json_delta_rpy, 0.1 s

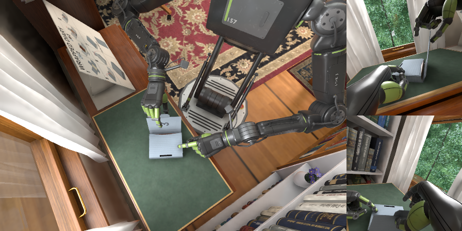R 494 -86 137, 37 42 -83, 89 10 45, 26, tips 15 18 124, 15 75 125, 6 44 74, -10 40 67, -22 39 60. L 484 38 12, 8 -58 -81, -84 39 -37, 0, tips 33 -78 94, 29 -110 121, 6 -40 64, -10 -38 59, -22 -38 55. Base. Camera 705 87 798, -34 -21 -92, -49 87 -2

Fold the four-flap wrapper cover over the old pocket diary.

{"right": {"position": {"x": 13.0, "y": 9.4, "z": 0.6}, "rotation": {"roll": 0.7, "pitch": -0.9, "yaw": 0.0}}, "left": {"position": {"x": 0.4, "y": 0.1, "z": -0.2}}}
